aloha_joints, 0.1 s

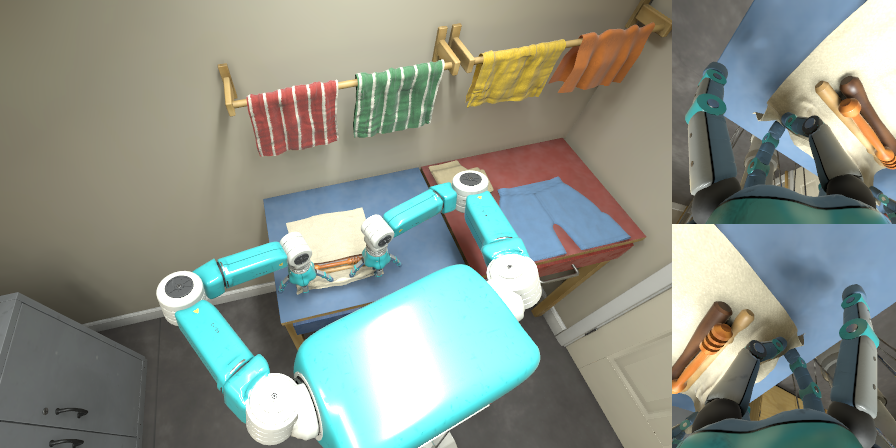R joints 70 40 -72 122 -102 91 108, 329 -111 848, -4 -1 -100, -97 25 3, 0, tips 0 -5 124, 79 0 121, 0 8 124, -76 0 122. L joints 84 41 -86 111 -94 77 73, 381 106 848, -3 1 -100, 97 -24 -3, 0, tips 0 6 124, 77 0 121, 0 -7 124, -80 0 120. Torso joints 409. Base. Camera -92 181 1868, 52 -21 -83, -44 -90 -5
[1.469, 0.718, -1.502, 1.936, -1.639, 1.341, 1.271, 0.00, 0.000, 0.006, 0.124, 0.077, 0.000, 0.121, 0.000, -0.007, 0.124, -0.080, 0.000, 0.120, 1.223, 0.704, -1.263, 2.129, -1.787, 1.582, 1.892, 0.00, 0.000, -0.005, 0.124, 0.079, 0.000, 0.121, 0.000, 0.008, 0.124, -0.076, 0.000, 0.122, 0.409, 0.000, 0.000, 0.000]

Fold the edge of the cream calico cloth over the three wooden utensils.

[1.485, 0.702, -1.484, 1.865, -1.580, 1.366, 1.208, 0.00, 0.000, -0.014, 0.111, 0.076, 0.000, 0.122, 0.000, 0.020, 0.105, -0.076, 0.000, 0.122, 1.234, 0.724, -1.233, 2.089, -1.731, 1.580, 1.832, 0.00, 0.000, 0.014, 0.111, 0.078, 0.000, 0.121, 0.000, -0.018, 0.105, -0.076, 0.000, 0.122, 0.409, 0.000, 0.000, 0.000]
